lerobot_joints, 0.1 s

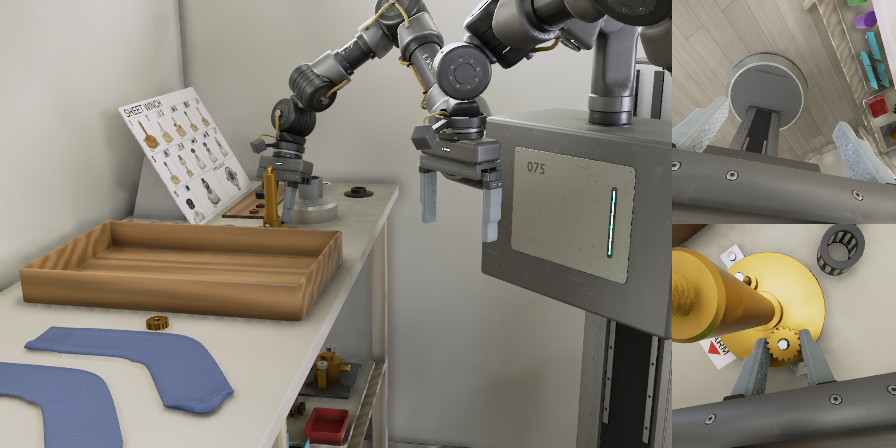R joints 21 135 -65 112 -21 33 -103, 246 -657 38, 32 14 -94, 40 -92 0, 32. L joints 144 -3 -95 113 -56 45 -143, 313 -43 169, 0 0 -100, 0 -100 0, 110. Torso joints 564. Base. Camera 1045 721 468, -55 -79 -27, -82 57 -2
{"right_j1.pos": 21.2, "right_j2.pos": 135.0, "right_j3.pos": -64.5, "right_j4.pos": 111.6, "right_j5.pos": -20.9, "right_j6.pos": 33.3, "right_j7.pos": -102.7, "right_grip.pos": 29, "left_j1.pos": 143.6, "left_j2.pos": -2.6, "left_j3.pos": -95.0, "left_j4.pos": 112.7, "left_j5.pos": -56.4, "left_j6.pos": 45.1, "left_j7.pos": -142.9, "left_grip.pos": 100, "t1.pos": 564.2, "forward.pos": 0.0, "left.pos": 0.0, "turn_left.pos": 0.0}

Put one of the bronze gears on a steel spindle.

{"right_j1.pos": 21.2, "right_j2.pos": 135.0, "right_j3.pos": -64.5, "right_j4.pos": 111.5, "right_j5.pos": -20.9, "right_j6.pos": 33.3, "right_j7.pos": -102.7, "right_grip.pos": 38, "left_j1.pos": 143.6, "left_j2.pos": -2.6, "left_j3.pos": -95.0, "left_j4.pos": 112.7, "left_j5.pos": -56.4, "left_j6.pos": 45.1, "left_j7.pos": -142.9, "left_grip.pos": 100, "t1.pos": 564.1, "forward.pos": 0.0, "left.pos": 0.0, "turn_left.pos": 0.0}
